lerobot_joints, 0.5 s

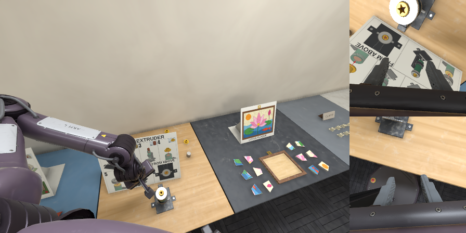R joints 11 60 -101 135 29 -50 -161, 173 -66 145, 31 36 -88, 77 -64 1, 46. L joints 93 59 -126 138 -59 -36 -148, 310 200 216, 24 -2 -97, -75 63 -20, 68. Torso joints 908. Base. Head 14 45. Camera 132 21 822, 68 17 -71, 24 -97 0
{"right_j1.pos": 11.1, "right_j2.pos": 60.2, "right_j3.pos": -100.8, "right_j4.pos": 134.6, "right_j5.pos": 28.9, "right_j6.pos": -49.6, "right_j7.pos": -161.0, "right_grip.pos": 42, "left_j1.pos": 92.8, "left_j2.pos": 59.2, "left_j3.pos": -125.8, "left_j4.pos": 138.4, "left_j5.pos": -59.3, "left_j6.pos": -36.5, "left_j7.pos": -148.3, "left_grip.pos": 61, "t1.pos": 908.3, "forward.pos": 0.0, "left.pos": 0.0, "turn_left.pos": 0.0, "pan.pos": 14.0, "tilt.pos": 45.0}

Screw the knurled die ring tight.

{"right_j1.pos": 11.2, "right_j2.pos": 60.1, "right_j3.pos": -100.7, "right_j4.pos": 134.3, "right_j5.pos": 28.6, "right_j6.pos": -49.6, "right_j7.pos": -160.6, "right_grip.pos": 42, "left_j1.pos": 90.4, "left_j2.pos": 68.8, "left_j3.pos": -123.3, "left_j4.pos": 139.4, "left_j5.pos": -57.4, "left_j6.pos": -39.9, "left_j7.pos": -153.6, "left_grip.pos": 61, "t1.pos": 908.7, "forward.pos": 0.0, "left.pos": -0.1, "turn_left.pos": 0.0, "pan.pos": 14.1, "tilt.pos": 45.1}
